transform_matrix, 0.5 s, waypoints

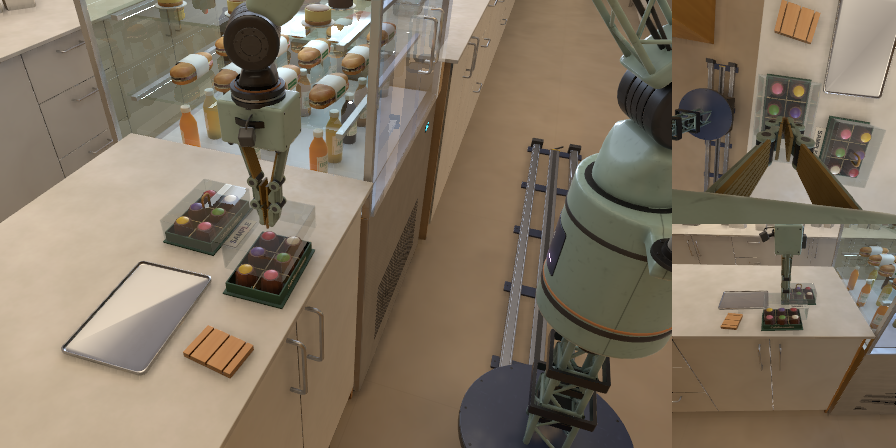R 688 288 144, 0 0 -100, 100 3 0, 5. Base. Camera 282 1014 748, 27 -74 -61, -94 -35 1
matrix: -0.032 0.999 -0.002 0.688 0.999 0.032 -0.002 0.288 -0.002 -0.002 -1.000 0.144; gripper: 0.005
base: 0.000 0.000 0.000

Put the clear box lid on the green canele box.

matrix: -0.041 0.999 -0.002 0.688 0.999 0.041 -0.002 0.302 -0.002 -0.002 -1.000 0.121; gripper: 0.000
